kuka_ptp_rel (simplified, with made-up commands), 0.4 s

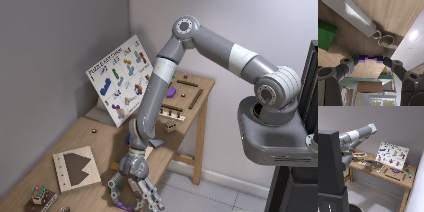R joints 44 76 52 115 99 -20 86, 565 155 24, 19 51 -84, -94 35 0, 57, tips 0 -42 176, 30 124 157, 0 39 178, -30 124 157. Torso joints 871. Base. Camera 408 1078 1164, 3 -80 -60, -100 -4 0

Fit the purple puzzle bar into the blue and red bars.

PTP_REL {A1 0.31, A2 -0.70, A3 0.45, A4 0.58, A5 0.72, A6 -0.20, A7 -0.15}
GRIP(40.3)
SET_thumb({thumb_x 0.0, thumb_y 8.7, thumb_z -1.0})
SET_index({index_x 0.0, index_y -10.2, index_z 7.3})
SET_middle({middle_x 0.0, middle_y -10.5, middle_z -2.9})
SET_ring({ring_x 0.0, ring_y -10.3, ring_z 8.2})
